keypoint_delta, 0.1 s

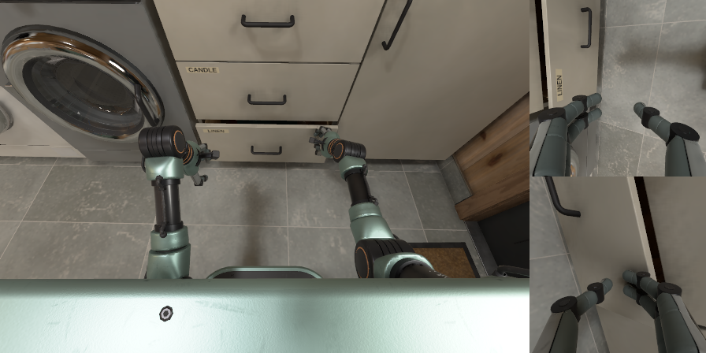R 205 695 566, -17 64 75, 22 -71 67, 13, tips 0 -16 145, 12 15 147, -12 15 147. L -184 593 374, 11 93 34, 2 34 -94, 44, tips 0 31 145, 12 -30 146, -12 -30 147. Base. Head 0 60. Camera 995, 0 87 50, 100 0 0

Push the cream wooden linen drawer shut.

R500499504499504498501497504t500500500i500502500m500502501 L500500500500499504500502496t500500500i500499500m500500500 B500500500
